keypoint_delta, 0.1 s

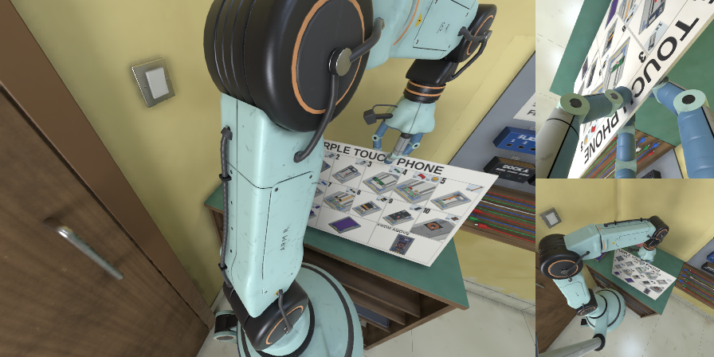R 294 301 394, 0 100 0, 39 0 92, 11, tips 0 -1 144, 16 12 150, -16 12 150. Base. Head -97 43. Camera 599, 0 68 73, 100 0 0

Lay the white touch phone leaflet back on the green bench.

R482502503502500504498500496t500513491i497492498m502491498 B500500500
